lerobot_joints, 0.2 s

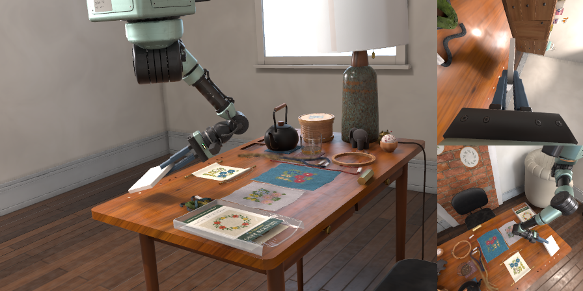R joints -44 97 143 93 -94 -99 -87, 297 252 830, -62 63 -47, -33 34 88, 11. Torso joints 548. Camera -685 -755 1254, 75 61 -25, 62 -78 -8
{"j1.pos": -44.5, "j2.pos": 96.9, "j3.pos": 142.7, "j4.pos": 92.7, "j5.pos": -93.7, "j6.pos": -99.4, "j7.pos": -87.0, "grip.pos": 14, "t1.pos": 547.6}

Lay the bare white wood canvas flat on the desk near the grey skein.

{"j1.pos": -45.1, "j2.pos": 93.2, "j3.pos": 141.8, "j4.pos": 89.9, "j5.pos": -91.1, "j6.pos": -100.5, "j7.pos": -87.4, "grip.pos": 7, "t1.pos": 544.9}
